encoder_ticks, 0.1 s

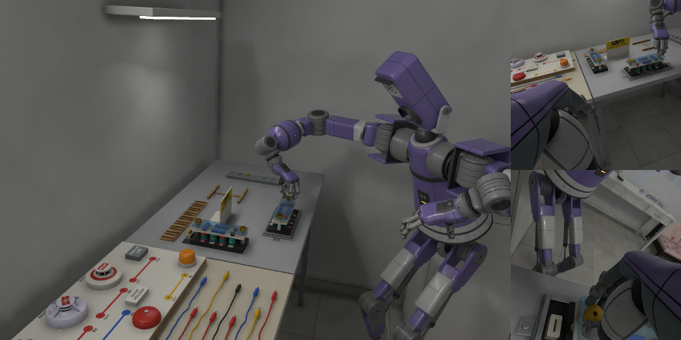R joints 122 70 -105 88 128 -89 -106, 411 -333 909, -3 1 -100, -50 86 2, 19, tips 15 29 124, 24 61 126, 6 64 125, -10 40 65. L joints 116 96 -74 115 129 -73 -13, 361 297 1063, -27 -32 -91, -76 64 0, 96, tips 15 12 123, 21 -106 124, 4 -106 125, -13 -107 122. Torso joints 400. Base. Camera 1233 985 1582, -42 -84 -35, -90 43 5
3435,2845,851,3053,3509,1039,838,19,15,29,124,24,61,126,6,64,125,-10,40,65,3370,3138,1205,3355,3520,1215,1895,96,15,12,123,21,-106,124,4,-106,125,-13,-107,122,400,0,0,2048

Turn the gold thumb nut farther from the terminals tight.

3430,2955,864,3148,3504,1221,1077,3,17,40,122,23,54,123,6,59,124,-10,40,63,3369,3137,1203,3355,3519,1215,1894,96,15,12,123,21,-106,124,4,-106,125,-13,-107,122,400,0,0,2048
